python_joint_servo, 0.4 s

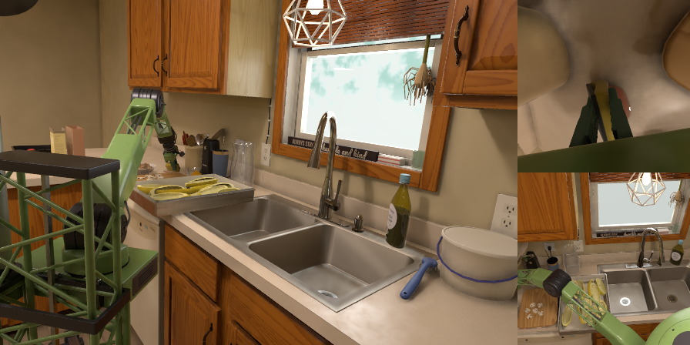R joints -14 57 62 -16 37 114, 1163 243 934, 45 -6 -89, -89 -4 -45, 17. Torso joints 613. Base. Camera -762 -590 1374, 97 16 -21, 18 -98 6
arm.servo_j([-0.253, 0.991, 1.089, -0.287, 0.639, 1.995])
arm.gripper.move(0.017)
torso.move(0.613)
base.move(0.000, 0.000, 0.000)

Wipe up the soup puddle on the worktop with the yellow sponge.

arm.servo_j([-0.257, 0.964, 1.153, -0.303, 0.608, 2.018])
arm.gripper.move(0.015)
